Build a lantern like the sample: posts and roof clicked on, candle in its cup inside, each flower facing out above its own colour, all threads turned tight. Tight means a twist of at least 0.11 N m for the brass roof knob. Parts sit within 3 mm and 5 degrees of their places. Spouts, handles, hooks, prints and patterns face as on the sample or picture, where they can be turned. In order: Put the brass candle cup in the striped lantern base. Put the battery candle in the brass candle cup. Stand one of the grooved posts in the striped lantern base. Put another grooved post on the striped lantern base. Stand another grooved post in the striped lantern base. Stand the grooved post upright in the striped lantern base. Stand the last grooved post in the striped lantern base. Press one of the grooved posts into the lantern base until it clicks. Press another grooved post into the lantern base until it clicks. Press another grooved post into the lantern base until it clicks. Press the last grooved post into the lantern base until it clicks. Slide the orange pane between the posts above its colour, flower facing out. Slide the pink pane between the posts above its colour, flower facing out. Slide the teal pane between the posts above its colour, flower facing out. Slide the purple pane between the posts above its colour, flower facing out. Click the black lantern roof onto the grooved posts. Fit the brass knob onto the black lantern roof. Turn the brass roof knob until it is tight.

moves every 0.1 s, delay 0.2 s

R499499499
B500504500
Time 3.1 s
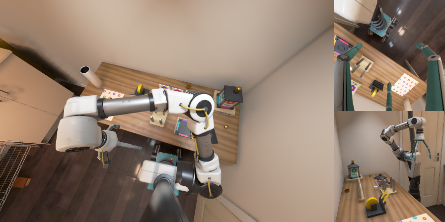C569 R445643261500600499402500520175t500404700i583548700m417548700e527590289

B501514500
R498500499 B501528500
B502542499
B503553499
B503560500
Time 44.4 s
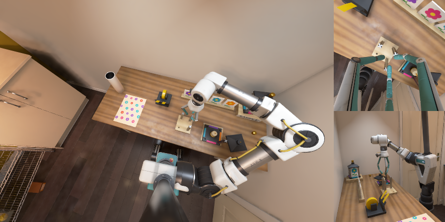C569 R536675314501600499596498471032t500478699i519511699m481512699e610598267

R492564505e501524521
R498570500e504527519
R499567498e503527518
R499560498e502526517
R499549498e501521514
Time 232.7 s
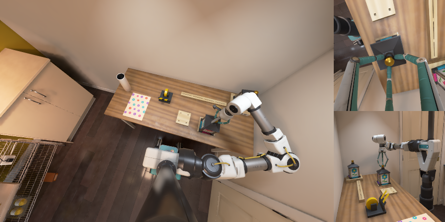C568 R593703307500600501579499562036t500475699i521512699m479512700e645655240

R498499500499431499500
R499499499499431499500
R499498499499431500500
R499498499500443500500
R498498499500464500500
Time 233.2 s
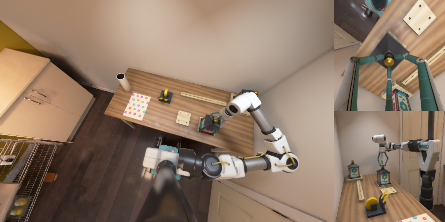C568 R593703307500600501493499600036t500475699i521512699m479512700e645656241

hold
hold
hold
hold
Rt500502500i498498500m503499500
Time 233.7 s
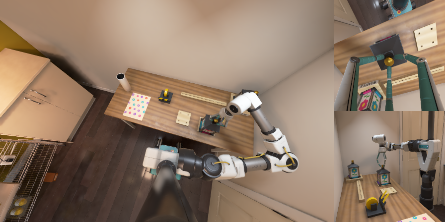C568 R593703307500600501462499593036t500475699i521512699m479512700e645656241

R499500499500501500500t500504500i496497500m505497500
R499500499500505500500t500504500m505497500
R499499499500511500500t500504500i496498500m505497500
R498499499500530500500t500504500i496498500m501500499e501496494
R498499499500550500500t500499500i499500500m502499499
R498499499500564500500t500505499i493496498m508494497
R499499499500570500500t500509497i487493495m515489495
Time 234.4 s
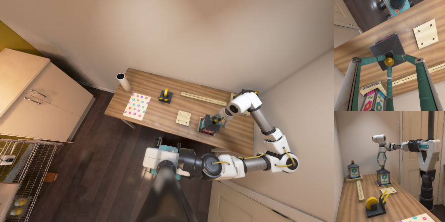C568 R593703307500600501481499598027t500480700i517509700m483511700e645655240

R499499499500572500500t500510497i486493495m515490495
R498499499500573501500i486494495
R498499499501574501500i487495495m512491495
R498499499501574500500m512490495
R498499499500573500500t500508498e501496494
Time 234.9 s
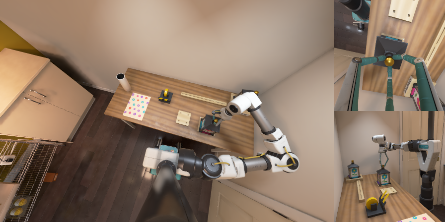C568 R593703307500600500572500570025t500481699i517508699m484511700e645655240

R498498499500573500500
R498498499500573501500i485495495m513489495
R498499499501573501500i486496496m512490496
R498499499501573501500t500508497i485495495m513489495
R498499499500573500500t500510497i483494495m515488494
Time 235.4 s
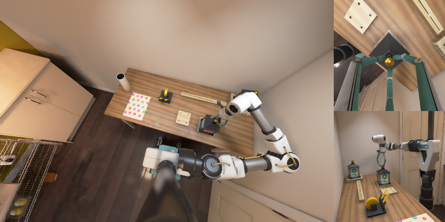C568 R593703307500600500596500474025t500481699i517508699m484511699e645654240

R498499499500574500500t500511496i482493494m517487493
R498499499500574500500t500512496i481493493
R498498499500574500500
R498498499500573500500e501495494
R498498499500573501500
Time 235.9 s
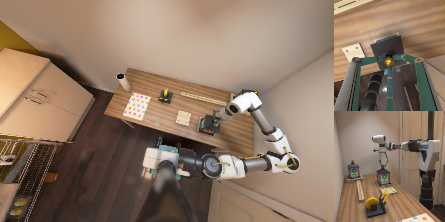C568 R593703307500600500526500403024t500482698i517508699m485511699e645655240

R498498499501573500500
R497499499501573500500t500507498i486497496m512490495
R497499500501573500500
R498499500500573501500t500508498
R498499500500573501500t500510498i485496496m514490495
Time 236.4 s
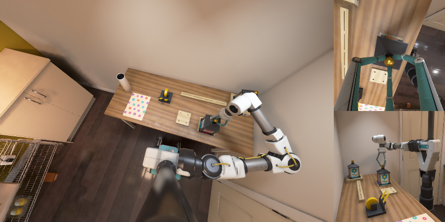C568 R593703307500600501430501429025t500481699i516508699m484510699e645654240

R498499500500574501500t500511497i483495495m516489494
R498499500500574500500t500510497i485496495m514490494
R498499500500574500500t500509497i486497496m513491495
R498499500500569500500
R498498500500550500500i485496496m514490495
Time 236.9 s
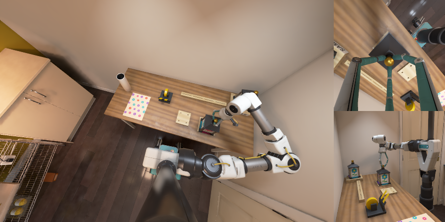C568 R593703307500600501403500524024t500481699i516508699m484510699e645654240

R498498499500528500500t500508498i487497497m513491496
hold
R499499499i487498496
Rm514491495
hold
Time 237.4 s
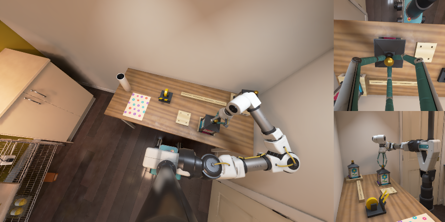C568 R593703307500600500430500571025t500481699i516508699m484510700e645654240

hold
R499499500500498500500t500506498i490497497m511493496
R498499500500493500500t500502499i497499499m504498499
R498499500500476500500t500499500i501500500m499500500
R498499500500458500500t500499500i501501500m499501500e501496494
R499499499500444500500t500498500i501501500m498501500
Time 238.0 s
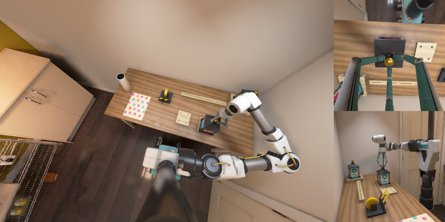C568 R593703307500600500427500568026t500480699i516509699m483510700e645654240

R499498499500438499500t500498500i502501500m498502500
R499498499500435499500t500497500i502501500
R498498499500435499500t500499500
R498499499500435500500i502501500m498501500
R498499499500435500500i502501500
